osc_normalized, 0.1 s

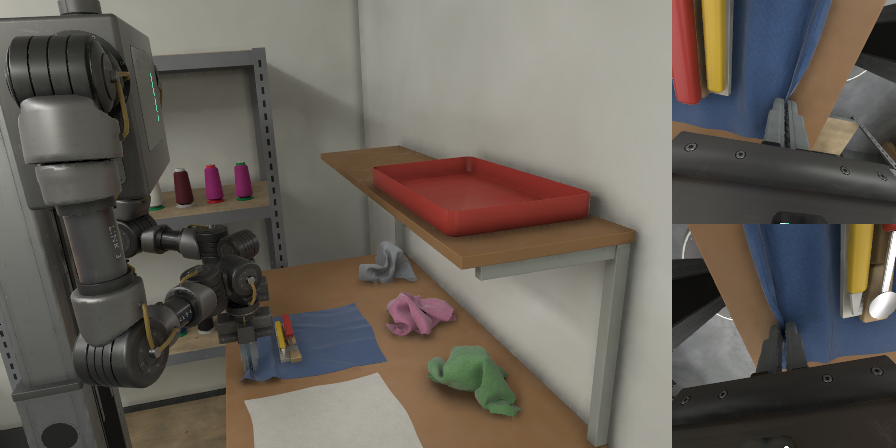R 248 -42 13, 0 0 -100, 100 -1 0, 7. L 255 125 14, 0 0 -100, -100 1 0, 3. Base. Camera 258 -959 592, 20 93 -30, 97 -23 -7

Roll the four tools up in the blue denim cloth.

[0.000, 0.000, 0.000, 0.000, 0.000, 0.000, 0.88, 0.000, 0.000, 0.000, 0.000, 0.000, 0.000, 1.00, 0.000, 0.000, 0.000]
